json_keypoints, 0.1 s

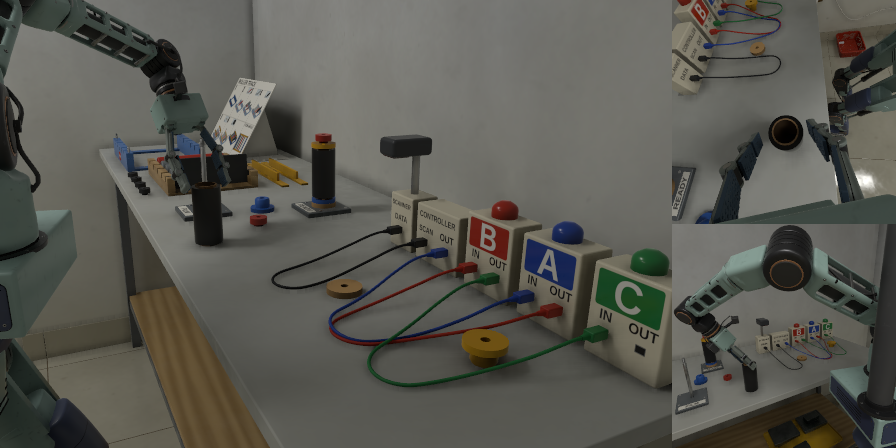R 290 434 983, 29 -50 -82, -86 -50 0, 78. Base. Camera 330 -764 1244, 18 94 -29, 98 -19 0
{"arm": {"points": [255.0, 494.3, 1080.7, 332.1, 459.0, 982.8, 247.6, 409.9, 982.7]}, "base": [0.0, 0.0, 0.000]}

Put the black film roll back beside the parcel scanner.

{"arm": {"points": [254.6, 492.8, 1067.0, 331.9, 458.1, 969.0, 247.5, 408.8, 968.6]}}
